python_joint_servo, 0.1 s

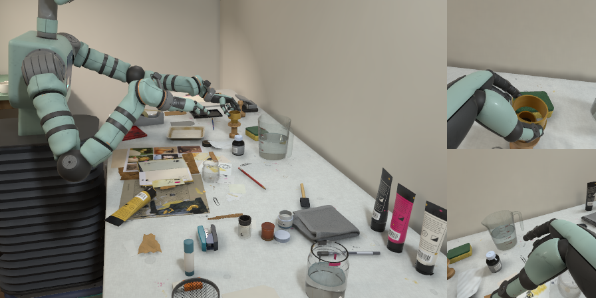R joints 18 39 8 130 60 -83 105, 520 -264 203, 47 67 -58, 82 -57 0, 59, tips 13 -9 104, 13 89 104, 6 36 62. L joints 70 22 -48 57 40 -40 105, 735 2 104, 29 -72 -63, -92 -38 1, 28, tips 13 -11 105, 12 -66 105, 5 -37 53. Torso joints 199. Base. Camera 293 -1496 575, 24 90 -37, 97 -26 0
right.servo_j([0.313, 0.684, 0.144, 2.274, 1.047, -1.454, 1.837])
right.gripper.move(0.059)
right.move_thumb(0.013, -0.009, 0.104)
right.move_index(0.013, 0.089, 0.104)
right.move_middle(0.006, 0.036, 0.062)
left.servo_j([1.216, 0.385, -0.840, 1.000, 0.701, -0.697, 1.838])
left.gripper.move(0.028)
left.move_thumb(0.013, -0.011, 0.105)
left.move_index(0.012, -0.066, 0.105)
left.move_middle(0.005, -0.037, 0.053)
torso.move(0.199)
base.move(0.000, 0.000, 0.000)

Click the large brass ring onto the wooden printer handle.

right.move_middle(0.006, 0.037, 0.062)
left.servo_j([1.204, 0.373, -0.842, 0.974, 0.678, -0.658, 1.827])
left.gripper.move(0.013)
left.move_thumb(0.015, -0.034, 0.100)
left.move_index(0.015, -0.045, 0.100)
